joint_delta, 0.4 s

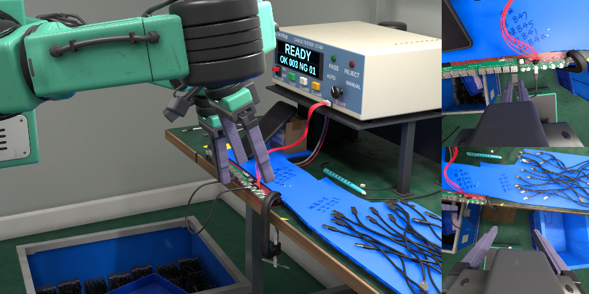R joints 102 40 -101 104 -101 76 -114, 461 -71 123, 35 0 -94, 1 -100 0, 79. L joints 68 44 -84 100 66 -79 55, 518 164 10, 14 -1 -99, -4 -100 0, 11. Torso joints 685. Camera -1 -948 497, 40 86 -33, 91 -42 -1

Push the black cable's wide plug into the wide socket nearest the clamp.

L502496501493502499497489
